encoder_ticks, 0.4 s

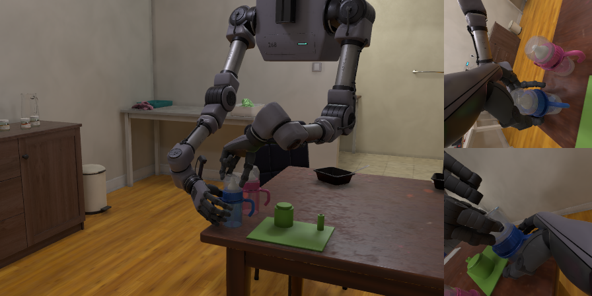R joints 30 -7 31 78 -65 -38, 471 58 63, -40 85 -34, 90 43 0, 80, tips 15 -1 125, 25 94 126, 5 95 125, -15 94 122, -38 94 107. L joints 12 1 82 -138 88 63, 466 63 141, 35 -12 -93, 34 94 1, 73, tips 15 -3 124, 24 -90 126, 5 -90 126, -11 -40 66, -27 -38 59. Torso joints 638. Base. Camera 1422 814 475, -75 -63 -19, -64 77 0
2385,1969,2396,2938,1311,1620,80,15,-1,125,25,94,126,5,95,125,-15,94,122,-38,94,107,2179,2054,2979,479,3051,2766,73,15,-3,124,24,-90,126,5,-90,126,-11,-40,66,-27,-38,59,638,0,0,2048

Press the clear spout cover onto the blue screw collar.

2384,1977,2408,2938,1302,1631,80,15,0,124,25,94,126,5,95,125,-15,94,122,-38,93,107,2164,2048,3118,477,3143,2849,73,15,-3,124,24,-90,126,5,-91,126,-12,-41,65,-27,-38,60,638,0,0,2048
